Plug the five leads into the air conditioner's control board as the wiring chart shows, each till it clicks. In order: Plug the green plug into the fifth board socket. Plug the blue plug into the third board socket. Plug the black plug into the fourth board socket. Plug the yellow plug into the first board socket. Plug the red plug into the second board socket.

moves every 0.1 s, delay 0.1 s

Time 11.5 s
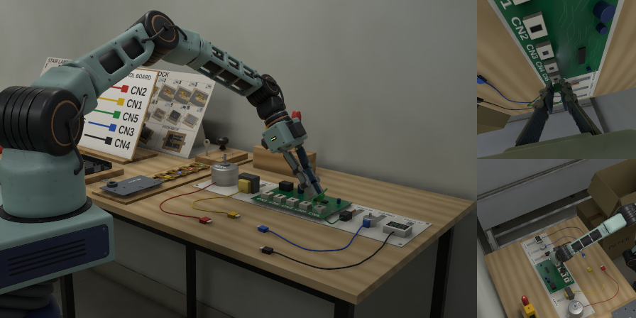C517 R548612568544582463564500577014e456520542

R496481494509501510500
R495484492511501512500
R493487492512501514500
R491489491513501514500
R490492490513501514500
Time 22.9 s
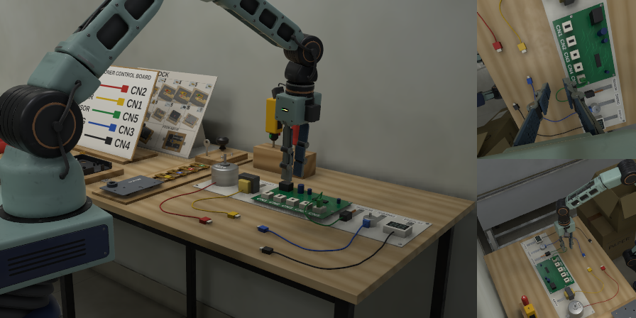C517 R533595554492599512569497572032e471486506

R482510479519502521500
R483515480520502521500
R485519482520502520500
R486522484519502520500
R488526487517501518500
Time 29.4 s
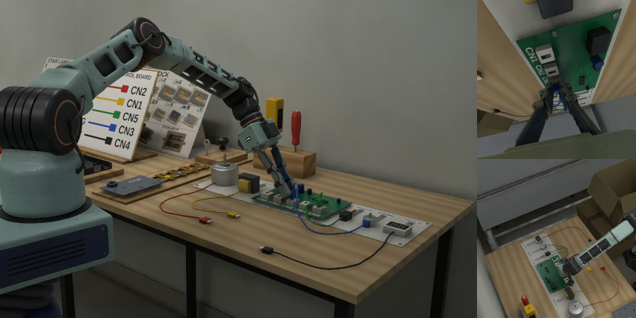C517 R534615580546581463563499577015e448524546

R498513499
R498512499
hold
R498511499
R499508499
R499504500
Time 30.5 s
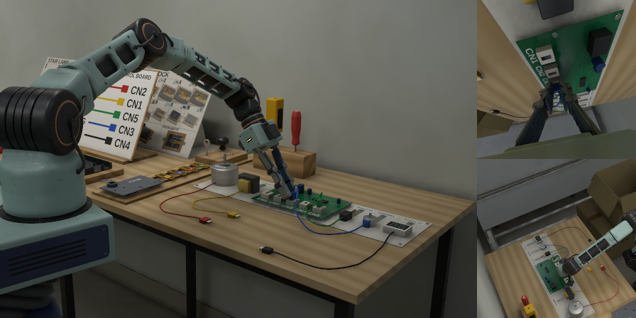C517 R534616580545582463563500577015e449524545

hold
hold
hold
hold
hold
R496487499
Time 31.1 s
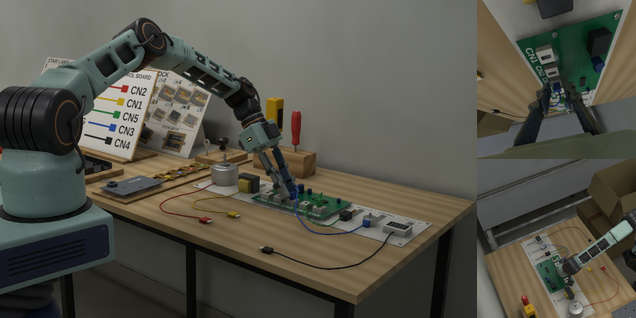C517 R534616580545582463563500577028e449524545

R493473497501500502500
R492467489506500508500
R493470478511500515500
R494475468515499519500
R494480463516499521500
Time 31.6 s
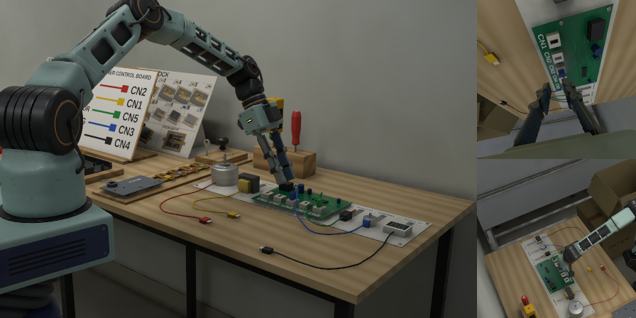C517 R531603575535589471563501578028e449506538

R493484458516499522500
R493489455516499522503
R493493451517499523500
R494498449517499523504
R494502448516499522500
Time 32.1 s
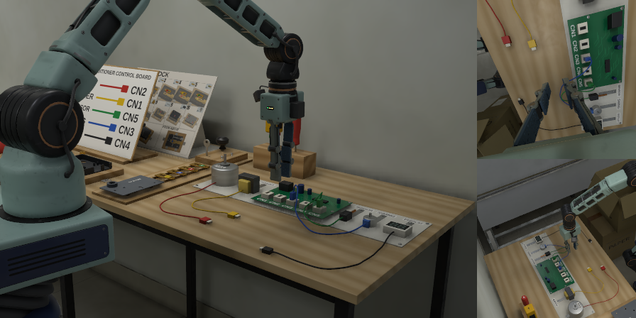C517 R527595552496600501561501580031e464483510

R493506450516499522500
R493510452517499523500
R494515454517499523500
R494519459516499522500
R494523464516499521500
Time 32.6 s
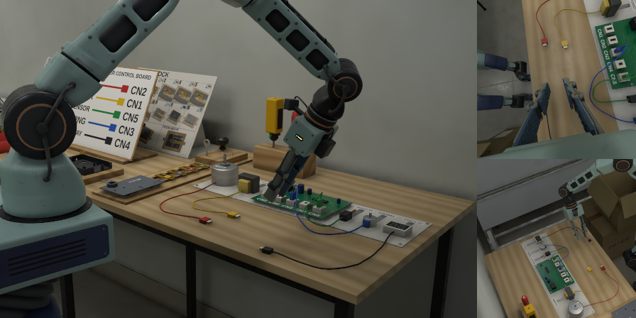C517 R523599525456585531558501581032e485487487

R495527470515499519500
R496529477512499516500
R497528486507500510500
R499524493
R499514497
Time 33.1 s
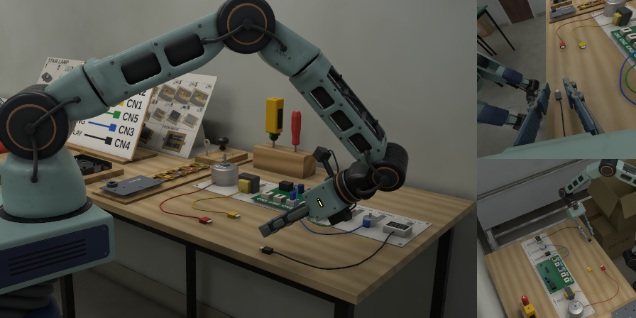C517 R521613511433557547557500582032e505512473

hold
hold
hold
R500505500500499500495
R500509499500498501500
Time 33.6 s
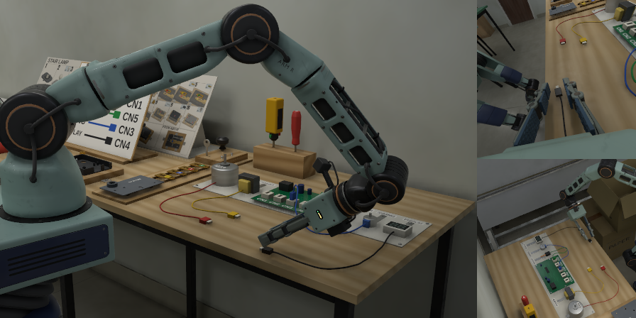C517 R521616510433557547558500582032e506514473

R500510499500498501500
R500509500
R499507500
R500504500
R500502500
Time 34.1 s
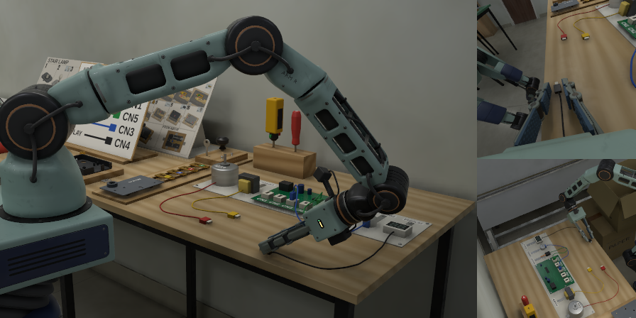C517 R521621510431557546556500583027e507518473

hold
R500500500500500500473
hold
hold
hold
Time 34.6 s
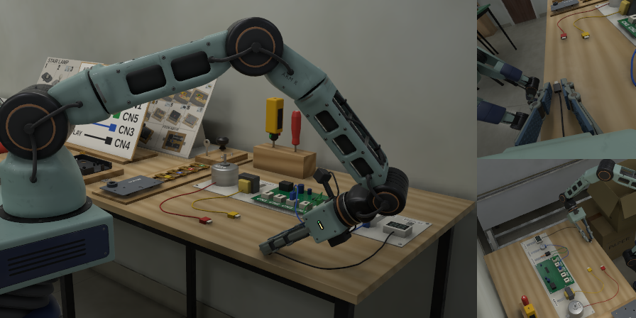C517 R521621510431557546556500583018e508519473

hold
hold
hold
hold
R500490502497500496500
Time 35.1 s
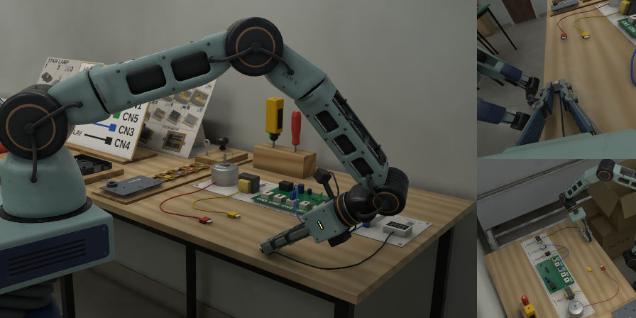C517 R521621510431557546556500583015e508519473

R501479506494500492500
R503473512490501487500
R505474518487501484500
R508475524485501482500
R511477531485501481500
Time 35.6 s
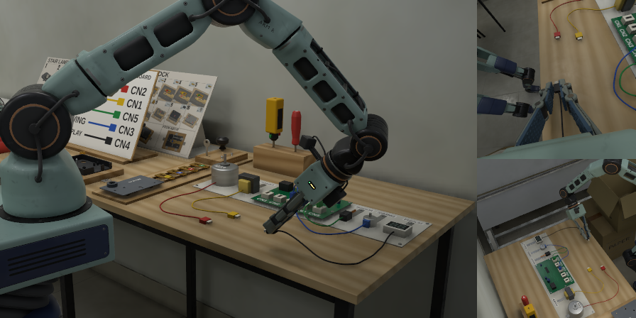C517 R522610516447577536557501582015e497500480

R513480536485501480500
R514484540485501480500
R514488543485501480500
R515492544485501480500
R516495545485502480500
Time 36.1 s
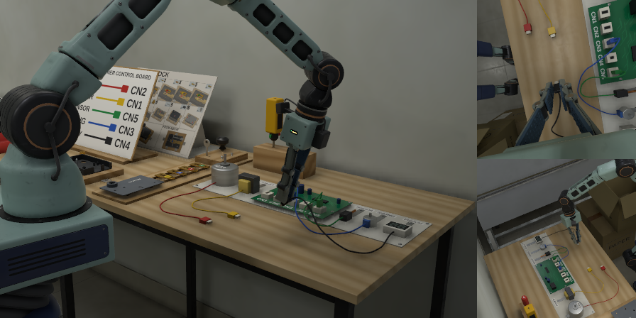C517 R529601537481597511559503580015e477485498

R516499545485502480500
R515502544485501479500
R514506542485501479500
R513510539484501480500
R511513536484501480500
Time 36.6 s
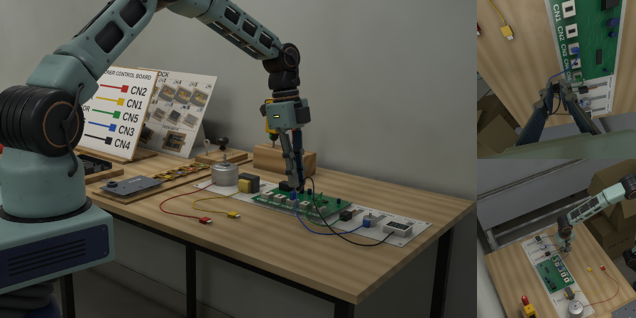C517 R537602561518597483562502578015e462494523

R508515529486501481500
R505516522488501483500
R504519514492500489500
R503519509496500494500
R502512503
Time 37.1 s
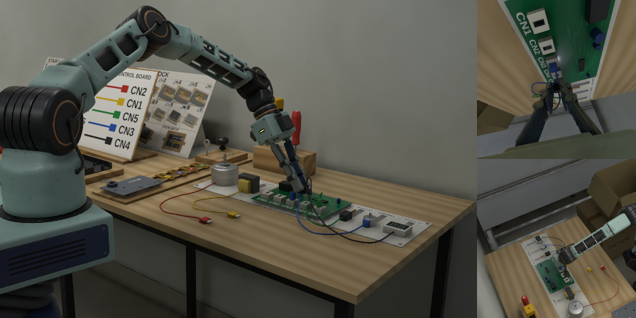C517 R541610574543582463564501577015e452518542

hold
hold
hold
R500502500
R500504500
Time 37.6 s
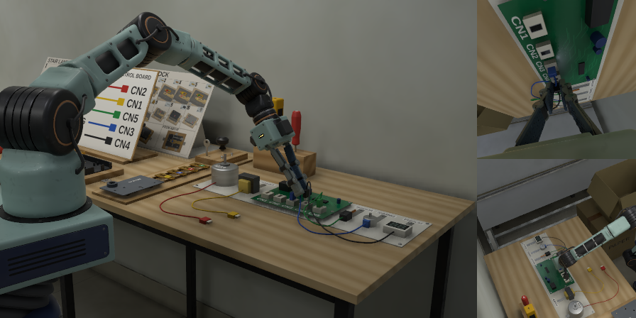C517 R541612574544582463564500577015e452521543

R500507500
R500508500
R499509499
R499510499
R499509499
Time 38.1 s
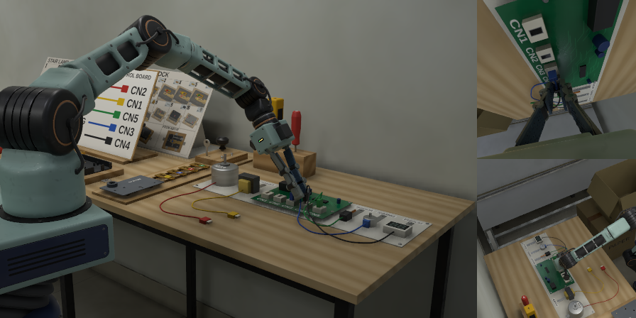C517 R541615574545581463564499577015e452522544

hold
R499508499
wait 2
R499511499
R499513499
R498513499
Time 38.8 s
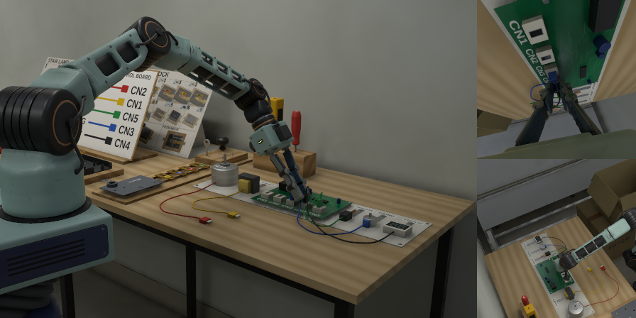C517 R541616574545581463564499577015e452523544

R498511499
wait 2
R499507499
R499504499
R500501500
R500499500
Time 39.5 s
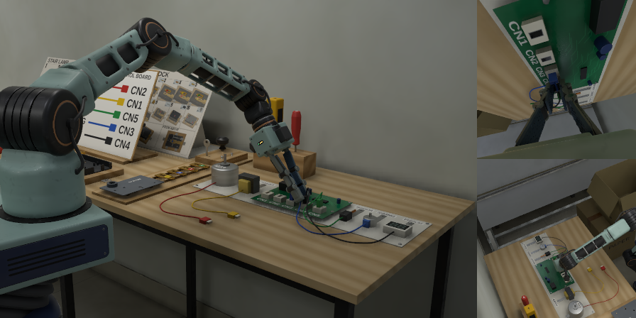C517 R541616574545581463564500577015e452524544

hold
hold
R500499500500500500513
hold
hold
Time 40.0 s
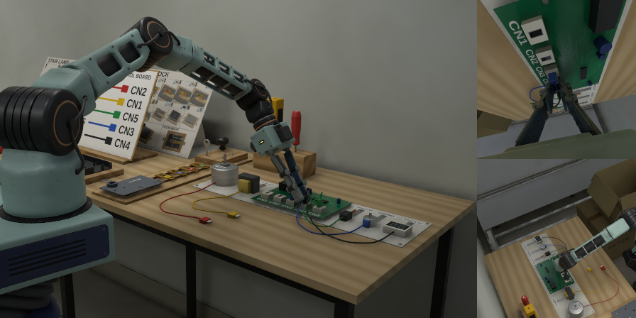C517 R541616574544582463564500577015e452523544

hold
R500500500
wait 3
R495486502499499500500
R490473503498497501500
R486469502492488504500
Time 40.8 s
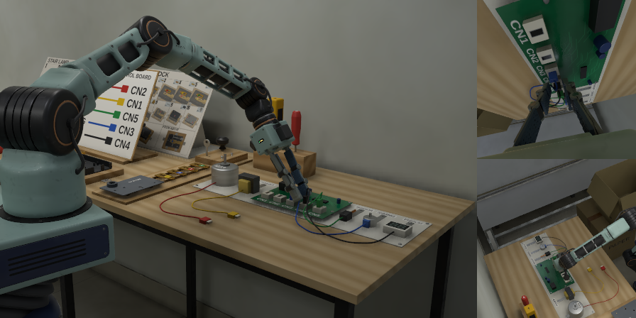C517 R541614574544582463564501577028e452522544

R485474500485478508500
R484480499482472511500
R484483497480470512500
R484485496479470511500
R483488496478471512500
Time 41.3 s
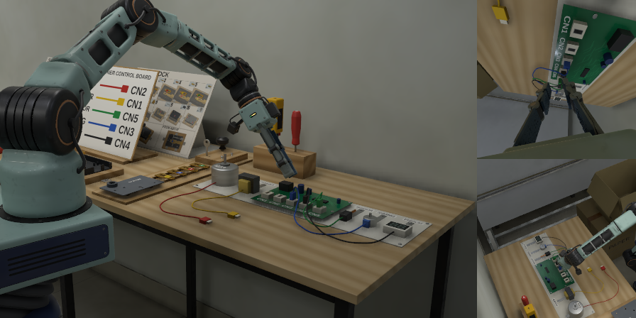C517 R532600574548579461525530592028e445510541

R482491495478471512500
R482493494478471513504
R480495494477472513500
R480497494477473513508
R480499494477473513500
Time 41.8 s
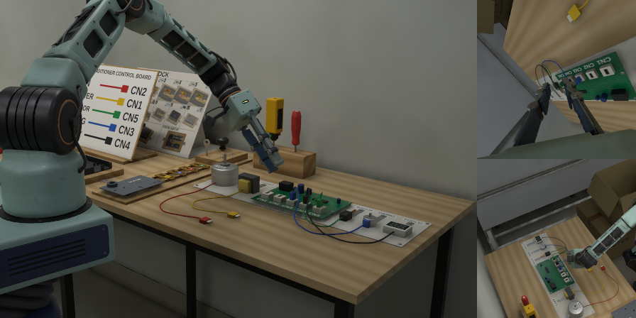C517 R522595571554573458465565568032e439502538

R480501493476473513500
R480504493475473514500
R481506494475474514500
R481508494476475514500
R481510494475475514503
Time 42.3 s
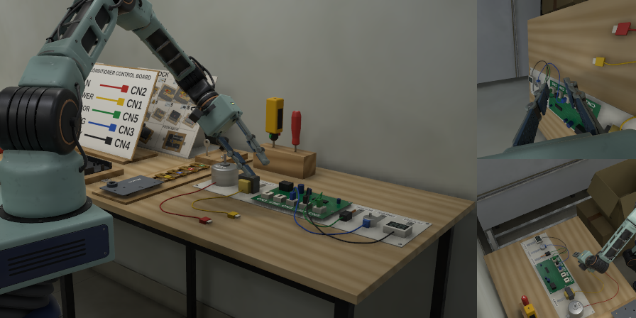C517 R511596567559567455427568507036e435498536

R482512495474475514503e494504504
R484514496474476515503e495507505
R486517496474476515500e499509506
R487519496474477515500
R488521496475479514500
